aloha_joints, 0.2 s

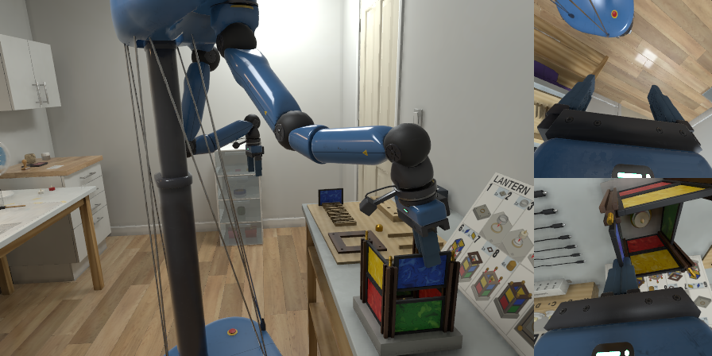R joints 79 44 53 14 -90 -62, 246 -815 193, 25 -5 -97, 28 96 2, 5. L joints 9 -25 134 0 -109 -9, 271 244 148, 0 0 -100, 0 100 0, 94. Torso joints 833. Base. Camera -248 -1283 512, 34 91 -24, 93 -36 -5
[0.149, -0.436, 2.340, 0.001, -1.902, -0.153, 1.00, 1.386, 0.765, 0.916, 0.241, -1.579, -1.085, 0.05, 0.833, 0.000, 0.000, 0.000]

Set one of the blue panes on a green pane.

[0.149, -0.436, 2.339, 0.001, -1.902, -0.154, 1.00, 1.386, 0.762, 0.864, 0.241, -1.522, -1.098, 0.00, 0.833, 0.000, 0.000, 0.000]
